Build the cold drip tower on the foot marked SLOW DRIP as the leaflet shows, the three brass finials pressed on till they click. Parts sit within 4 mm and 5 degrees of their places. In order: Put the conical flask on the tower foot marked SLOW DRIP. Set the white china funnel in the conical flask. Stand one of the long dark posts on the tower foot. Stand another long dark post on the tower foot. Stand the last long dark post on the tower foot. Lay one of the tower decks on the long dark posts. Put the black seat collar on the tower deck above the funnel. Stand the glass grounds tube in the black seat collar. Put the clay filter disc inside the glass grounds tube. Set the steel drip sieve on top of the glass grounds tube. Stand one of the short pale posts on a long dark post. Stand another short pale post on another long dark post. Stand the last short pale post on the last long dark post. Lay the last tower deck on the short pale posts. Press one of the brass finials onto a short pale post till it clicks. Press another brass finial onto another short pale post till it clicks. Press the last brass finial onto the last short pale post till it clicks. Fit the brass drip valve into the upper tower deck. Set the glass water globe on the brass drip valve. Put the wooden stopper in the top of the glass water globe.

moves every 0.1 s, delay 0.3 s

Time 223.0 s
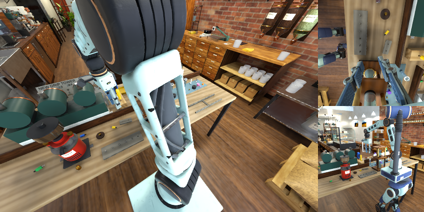C544 R443600354505600506424500565042e497503288 E468545

R475531465503490498500
R475531464504489498500
R475530465504489499500
R475530465503489499500
R475531465503489499500
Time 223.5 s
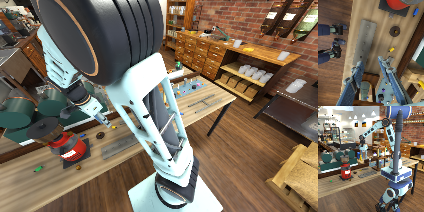C544 R429617334508599513412500548042e490505285 E468545

R475531464504489499500
R475531464504489499500
R475530465504489500500
R474531465504489500500
R473530466505490500500
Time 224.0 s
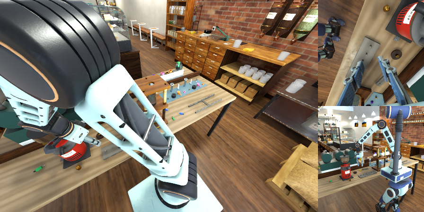C544 R416634315507597523404500529042e476510280 E468545

R469529469506490500500
R464527474507491500500
R461524481508493500500
R464519488508495501500
R473513493507496501500
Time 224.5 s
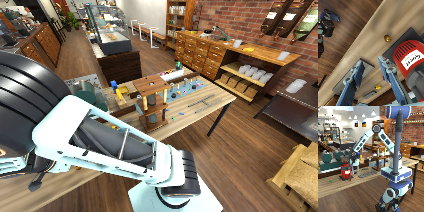C544 R400650296503594533400500509042e459521270 E468545

R483507497504497501500
R492503499
hold
hold
hold
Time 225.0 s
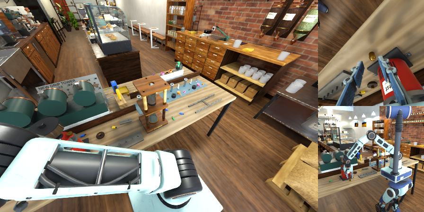C544 R384660290500589545400500500042e447535260 E468545

hold
R500503504501500500500
R501508508
R501515511
R501519512
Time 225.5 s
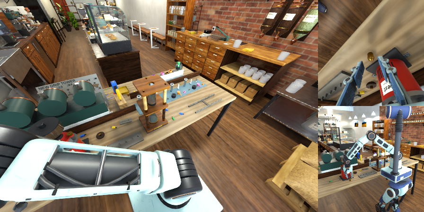C544 R384660290499589545400499499042e447535260 E468545

R500519511500500499500
R499518510
R500515508
R500510505
R500505502
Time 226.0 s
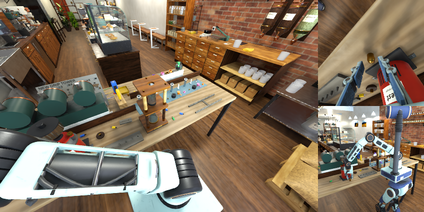C544 R384668295500589546400500499042e443540261 E468545

hold
hold
R500500500500500500470
hold
hold
hold
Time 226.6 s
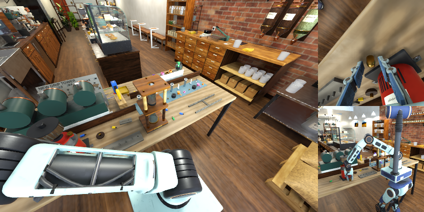C544 R384673298500589546400500499042e441543262 E468545

hold
hold
R500499500
R500494500
R500488500
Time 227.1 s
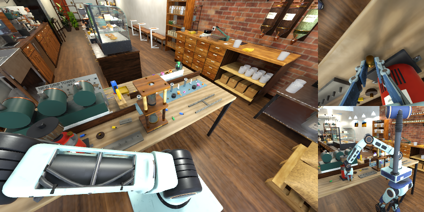C544 R384673298500589546400500499022e441543262 E468545

R500485500
R501486500
R500491500
hold
hold
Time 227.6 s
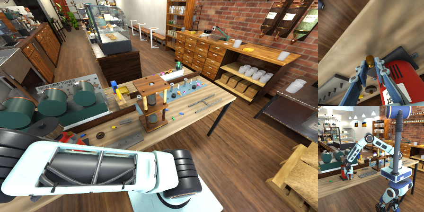C544 R384668298500589546400500499022e443541262 E468545

hold
R508498501500501500500
R518494503499501500500
R530488507497501501500
R539483511496502500500
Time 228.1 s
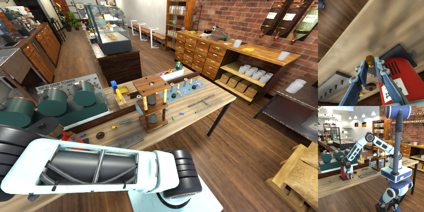C544 R384666298500589546400500500022e444539262 E468545

R541477516496502500500
R540473521496501499500
R536470527497500499500
R531468531498499499500
R526466533498498499500
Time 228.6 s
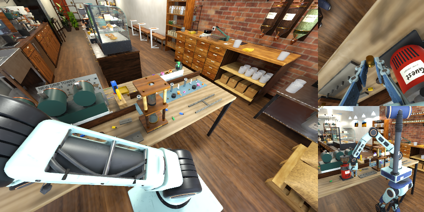C544 R401659303500591541400499502022e455526266 E468545

R522465535498497499500
R519464537499497499500
R519465536499497500500
R520464536499497500500
R519465536499497499500
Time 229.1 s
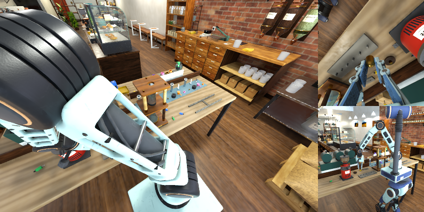C544 R417641320499593536400500499022e474511277 E468545

R519465536499497499500
R520464536499497500500
R521464535499496500500
R521464534500495499500
R522464533500494499500
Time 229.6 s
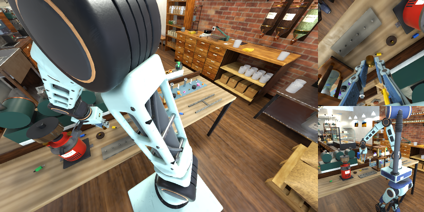C544 R428621339497594533400500493022e492504282 E468545

R524465532500494500500
R525465530500494500500
R523467527500494499500
R518474520500494499500
R514482515500495499500
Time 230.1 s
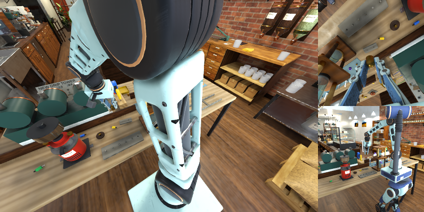C544 R440601358494595531401499483022e504501282 E468545

R513484513500496500500
R514482514501496500500
R521477519501495500500
R527472525501495500500
R532473529501495500500
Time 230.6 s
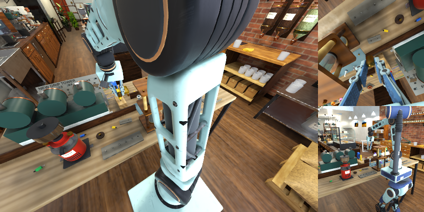C544 R450588369491595530404500473022e509500281 E468545

R531478529501497500500
R526486525502499500500
R520493519502500500500
R517496516502501501500
R519498517503501501500
